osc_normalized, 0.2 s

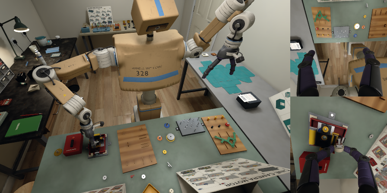R 335 -412 107, 17 -2 -98, 96 24 16, 21, tips 0 -18 145, 0 19 146. L 298 282 478, 0 0 -100, 0 -100 0, 126, tips 0 75 146, 0 -74 147. Base. Camera 773 -179 888, -69 13 -71, 20 98 -1

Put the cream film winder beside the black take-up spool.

[-0.050, -0.239, -0.032, 0.054, 0.050, -0.261, 0.90, 0.000, 0.000, 0.000, 0.000, 0.000, 0.000, -0.001, -0.003, 0.001, 0.000, 0.000, 0.000, -1.00, 0.000, 0.000, 0.000, 0.000, 0.000, 0.000, 0.000, 0.000, 0.000]
